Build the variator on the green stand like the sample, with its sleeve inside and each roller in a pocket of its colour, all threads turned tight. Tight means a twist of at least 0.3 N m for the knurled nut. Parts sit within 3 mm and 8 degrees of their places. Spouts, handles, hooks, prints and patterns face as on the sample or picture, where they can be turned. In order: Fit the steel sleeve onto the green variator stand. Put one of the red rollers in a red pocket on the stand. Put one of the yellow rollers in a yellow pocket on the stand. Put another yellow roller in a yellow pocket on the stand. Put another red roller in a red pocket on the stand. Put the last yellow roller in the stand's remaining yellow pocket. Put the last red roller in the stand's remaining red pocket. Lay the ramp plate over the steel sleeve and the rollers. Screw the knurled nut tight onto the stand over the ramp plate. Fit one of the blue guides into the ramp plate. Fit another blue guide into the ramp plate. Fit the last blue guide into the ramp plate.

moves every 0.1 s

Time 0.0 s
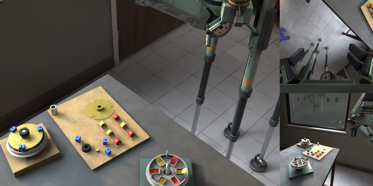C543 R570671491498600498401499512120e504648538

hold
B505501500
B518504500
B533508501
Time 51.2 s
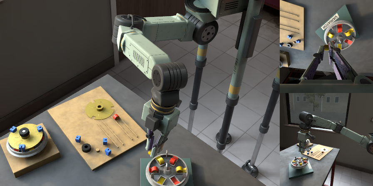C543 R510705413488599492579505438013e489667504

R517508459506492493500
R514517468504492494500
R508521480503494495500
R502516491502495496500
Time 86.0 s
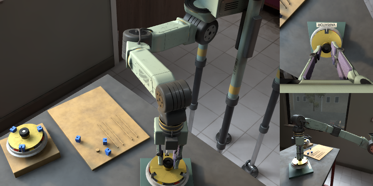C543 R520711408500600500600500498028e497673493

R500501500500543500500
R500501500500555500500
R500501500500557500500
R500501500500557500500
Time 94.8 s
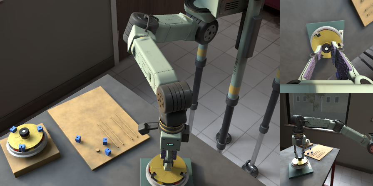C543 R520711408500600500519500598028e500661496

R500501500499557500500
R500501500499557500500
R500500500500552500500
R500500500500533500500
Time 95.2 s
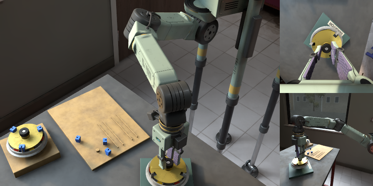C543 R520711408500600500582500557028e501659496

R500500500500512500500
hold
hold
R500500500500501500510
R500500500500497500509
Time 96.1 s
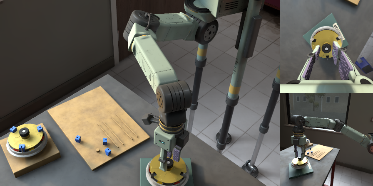C543 R520711408500600500548500588037e500660496

R500500500500443500500
R500500500500443500500
R500500500500445500500
R500500500500444500500
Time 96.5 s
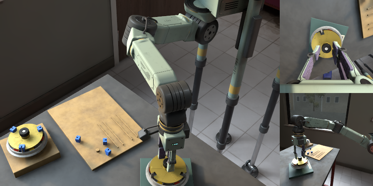C543 R520711408500600500469500595037e499664495

R500500500500443500500
R500500500500444500500
R500500500500444500500
R500500500500443500500
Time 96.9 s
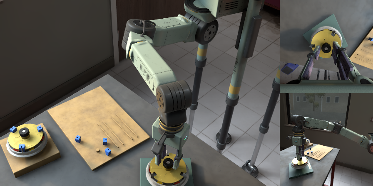C543 R520711408500600500409500542037e498667494

R500501500500442500500
R500500500500443500500
R500500500500444500500
R500500500500444500500
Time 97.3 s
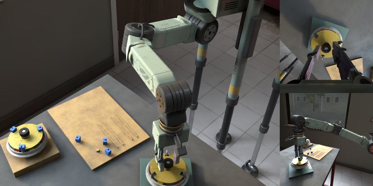C543 R520711408500600500408500462037e498669494

R501500500500443500500
R500500500500444500500
R500500500500444500500
R500501500500445500500
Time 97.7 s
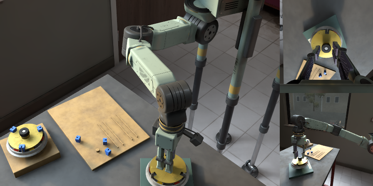C543 R520711408500600500465500406037e497671493

R500500500500443500500
R500500500500443500500
R500500500500443500500
R500500500500444500500
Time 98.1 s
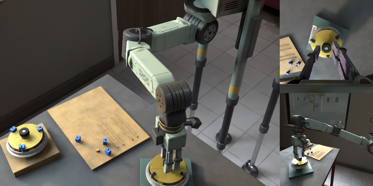C543 R520711408500600500546500411037e497673493

R500500500500445500500
R500500500500443500500e501496501
R500500500500443500500
R500499500500448501463
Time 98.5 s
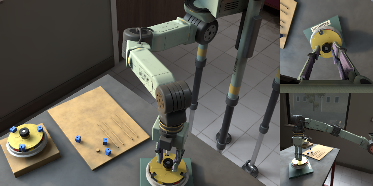C543 R520711408500600500596500473037e497673493

R500500500500466500500
R500501500500489500500
R500500500500520500500
R500500500500543500500
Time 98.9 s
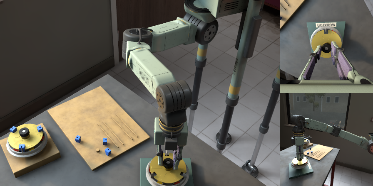C543 R520711408500600500599500490028e497673493

R500500500500554500500
R500500500500557500500
R500500500500556500500
R500500500500557500500
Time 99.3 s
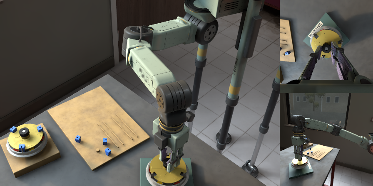C543 R520711408500600500562500421028e497671493

R500500500500556500500
R500500500500557500500
R500500499500557500500
R500500499500557500500
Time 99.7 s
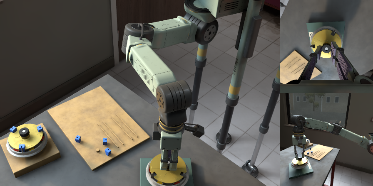C543 R520711408500600500485500401028e498669494

R500500499500557500500
R500500500500556500500
R500500500500556500500
R499500500500557500500
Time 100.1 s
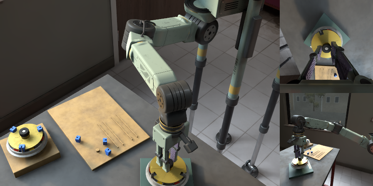C543 R520711408500600500417500444028e498666495

R499500500500556500500
R499500500500556500500
R499500500500556500500
R499500500500558500500
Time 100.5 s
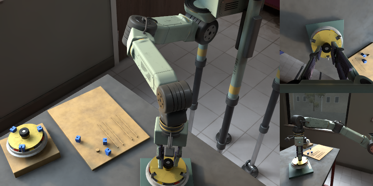C543 R520711408500600500403500523028e499663495

R499500500500556500500
R500500500500556500500e501496501
R499500500500556500500e499500501
R499500500500556500500
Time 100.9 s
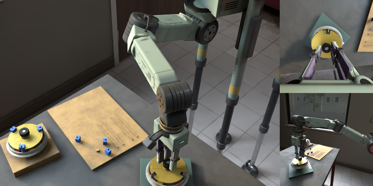C543 R520711408500600500450500586028e500661496

R499500500500557500500e501497502
R500500500500557500500e499502502
R500500500500558500500
R500500500500557500500
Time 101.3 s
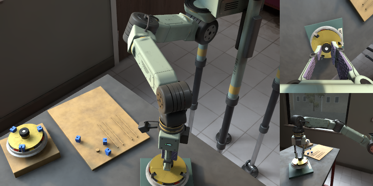C543 R520711408500600500530500595028e500661496

R500500500500556500500
R500500500500555500500
R500500500500536500500
hold
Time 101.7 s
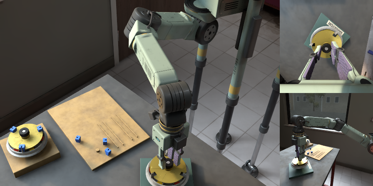C543 R520711408500600500583500555028e502658496

hold
R500500500500502500500
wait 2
R500500500500502500510
R500500500500499500509
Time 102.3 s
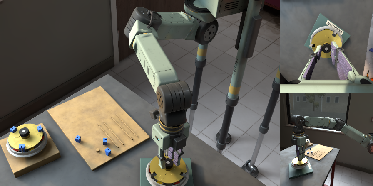C543 R520711408500600500585500553028e502658496

R500500500500480500500
R500500500500458500500
R500500500500447500500
R500500500500444500500
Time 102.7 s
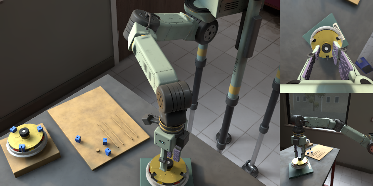C543 R520711408500600500548500588037e500660496

R500500500500444500500
R500500500500444500500
R500500500500444500500
R500500500500445500500
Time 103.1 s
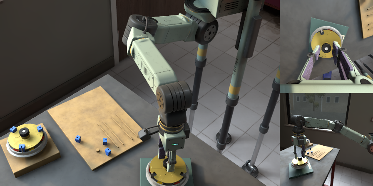C543 R520711408500600500468500595037e499663495

R500500500500445500500
R500500500500444500500
R500500500500444500500
R500500500500444500500
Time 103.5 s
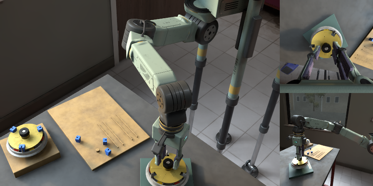C543 R520711408500600500409500542037e498666495

R500501500500444500500
R500500500500444500500
R500500500500444500500
R500500500500443500500
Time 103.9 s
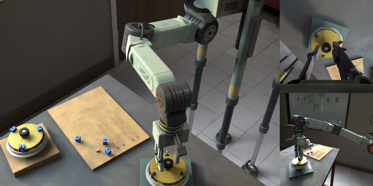C543 R520711408500600500407500462037e498669494

R500500500500444500500
R500500500500444500500
R500500500500443500500
R500500500500443500500
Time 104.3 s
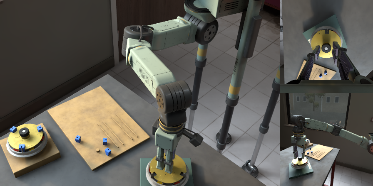C543 R520711408500600500464500407037e497671493

R500500500500443500500
R500500500500444500500
R500500500500444500500
R500500500500445500500
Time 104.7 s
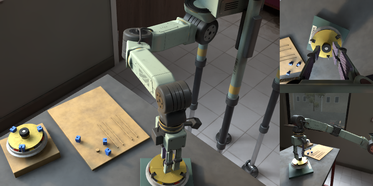C543 R520711408500600500545500411037e497673493

R501500500500445500500
R501500500500444500500e501495501
R500500500500444500500
R499500500499448501487
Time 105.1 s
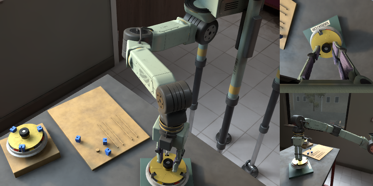C543 R520711408500600500596500471037e497672493

R500501500499466500500
R500500500500489500500
R500500500500520500500
R500500500500544500500
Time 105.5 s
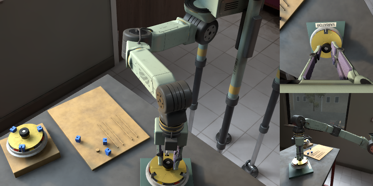C543 R520711408500600500599500489029e497673493

R500500500500554500500
R500500500500557500500
R500500500500558500500
R500500500500558499500
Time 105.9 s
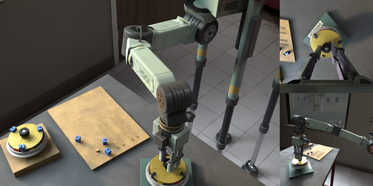C543 R520711408500600500561500421029e497671494

R500500500500557499500
R500500500500557500500
R500500499500558500500
R500500500500557500500
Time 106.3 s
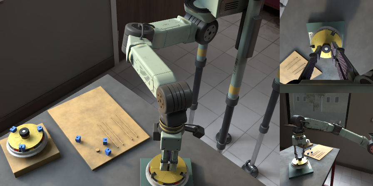C543 R520711408500600500484500401029e498669494

R500500500499558500500
R500500500500558500500
R500500500500557500500
R499500500500558500500
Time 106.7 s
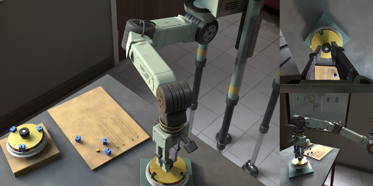C543 R520711408500600500417500444029e498666495

R500500500500558500500
R500500500500558500500
R499500500500558500500
R500500500500558500500
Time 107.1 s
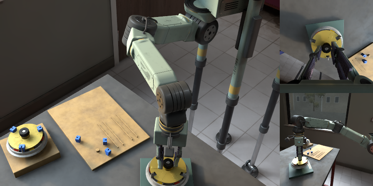C543 R520712408500600500403500523029e499663495

R499500500500558500500
R500500500500558500505e500499501
R500500500500558500500
R500500500500558500500
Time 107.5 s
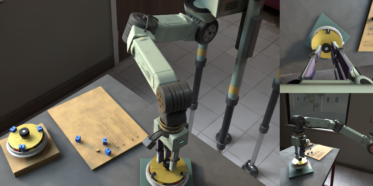C543 R520712408500600500451500587029e500661496

R500501500500557500500e499502499
R499501500501559500500
R500501500500558500500
R500500500500556500500
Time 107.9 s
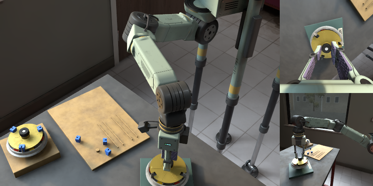C543 R520712408500600500531500595029e500660496

R500500500500557500500
R500500500500554499500
R500500500500535500500
hold
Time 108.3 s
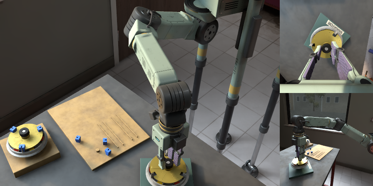C543 R520712408500600500585500553029e501657497

hold
hold
R500500500500501500510
R500500500500498500508
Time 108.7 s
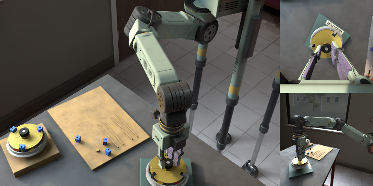C543 R520712408500600500586500552029e502657497

R500500500500480500500
R500500500500459500500
R500500500500448500500
R500500500500446500500
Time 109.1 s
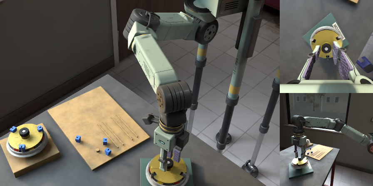C543 R520712408500600500551500586036e500659496

R500500500500446500500
R500500500500445500500
R500500500500446500500
R500500500500446500500
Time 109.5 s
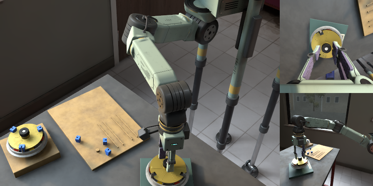C543 R520712408500600500475500597036e499663496

R500500500500446500500
R500500500500446501500
R500500500500445501500
R500500500500445500500
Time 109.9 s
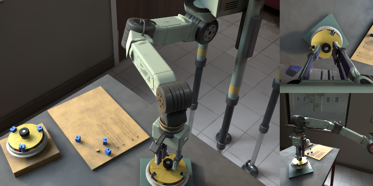C543 R520711408500600500413500550036e498666495

R500500500500446500500
R500501500500446500500
R500500500500445500500
R500500500500445500500
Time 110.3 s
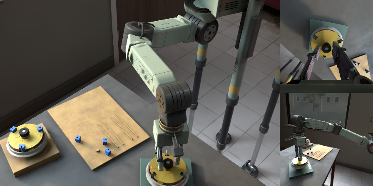C543 R520712408500600500403500474036e497669494

R500500500500445500500
R500500500500449500488
R500500500500467500500
R500500500500490500500
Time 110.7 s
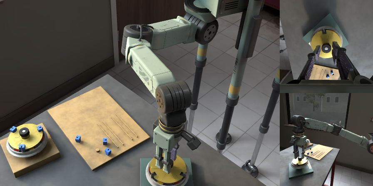C543 R520712408500600500441500419033e497670494

R500500500500519500500
R500500500500542500500
R500500499500553500500
R500500500500556500500
